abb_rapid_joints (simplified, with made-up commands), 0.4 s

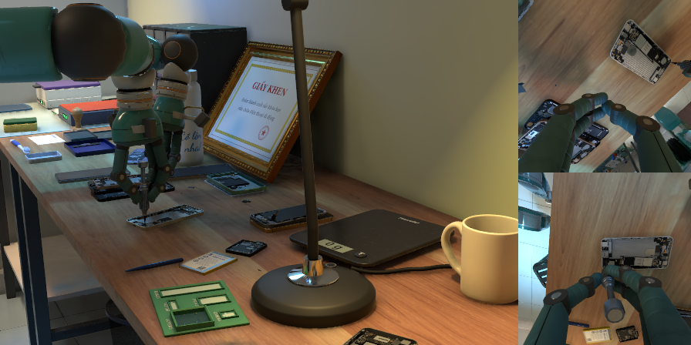R joints 107 57 -78 103 90 -83 52, 505 -122 64, 0 -1 -100, 95 30 0, 3, tips 0 -10 145, 12 9 146, -12 11 145. L joints 108 27 -70 47 -81 95 -95, 581 20 56, -28 -12 -95, -70 -65 29, 0, tips 0 4 144, 12 -4 146, -12 -5 146. Torso joints 382. Base. Camera 172 -1256 391, 43 87 -25, 90 -45 -2
T_ROB_R: MoveAbsJ [106.5,56.9,-78.4,102.5,89.8,-82.9,51.9], v10, fine, tool0;
T_ROB_R: g_MoveTo 3.4;
T_ROB_R: Set_thumb [0.0,-10.4,144.6];
T_ROB_R: Set_index [11.5,8.8,146.2];
T_ROB_R: Set_middle [-11.5,11.5,145.4];
T_ROB_L: MoveAbsJ [107.8,26.8,-70.0,46.7,-80.6,94.9,-94.8], v10, fine, tool0;
T_ROB_L: g_MoveTo 0.0;
T_ROB_L: Set_thumb [0.0,4.3,144.3];
T_ROB_L: Set_index [11.5,-3.6,146.3];
T_ROB_L: Set_middle [-11.5,-4.9,145.8];
Set_torso [382.0];
Set_base [0.0,0.0,0.0];

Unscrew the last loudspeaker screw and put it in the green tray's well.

T_ROB_R: MoveAbsJ [107.1,57.1,-79.2,102.6,90.3,-82.5,51.8], v10, fine, tool0;
T_ROB_R: g_MoveTo 0.0;
T_ROB_R: Set_thumb [0.0,9.2,133.9];
T_ROB_R: Set_index [11.5,-2.5,141.6];
T_ROB_R: Set_middle [-11.5,-7.0,136.9];
T_ROB_L: MoveAbsJ [107.7,26.7,-70.0,46.6,-80.6,94.9,-94.9], v10, fine, tool0;
T_ROB_L: Set_thumb [0.0,2.5,144.4];
T_ROB_L: Set_index [11.5,-2.6,146.2];
T_ROB_L: Set_middle [-11.5,-4.1,145.5];
Set_base [0.2,0.0,0.0];
